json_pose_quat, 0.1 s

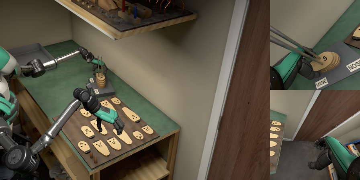R 524 -362 348, 1 0 -100, 98 -21 1, 61, tips 15 9 124, 21 85 126, 4 85 125, -12 86 122, -28 88 109. L 630 517 95, 3 0 -100, -100 -6 -3, 48, tips 15 -13 125, 24 -77 126, 6 -74 126, -10 -43 56, -22 -42 51. Base. Camera 329 -1376 1248, 24 80 -56, 96 -27 3
{"right": {"position": [0.524, -0.362, 0.348], "rotation": [0.003, 0.779, 0.627, 0.005], "gripper": 0.061, "thumb": [0.015, 0.009, 0.124], "index": [0.021, 0.085, 0.126], "middle": [0.004, 0.085, 0.125], "ring": [-0.012, 0.086, 0.122], "little": [-0.028, 0.088, 0.109]}, "left": {"position": [0.630, 0.517, 0.095], "rotation": [0.010, -0.728, 0.686, -0.008], "gripper": 0.048, "thumb": [0.015, -0.013, 0.125], "index": [0.024, -0.077, 0.126], "middle": [0.006, -0.074, 0.126], "ring": [-0.010, -0.043, 0.056], "little": [-0.022, -0.042, 0.051]}, "base": [0.000, 0.000, 0.000]}

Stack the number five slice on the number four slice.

{"right": {"rotation": [0.003, 0.779, 0.627, 0.004], "gripper": 0.062, "thumb": [0.015, 0.008, 0.124]}, "left": {"gripper": 0.052, "thumb": [0.015, -0.011, 0.125], "index": [0.024, -0.080, 0.126], "middle": [0.006, -0.077, 0.126], "ring": [-0.010, -0.042, 0.056]}}
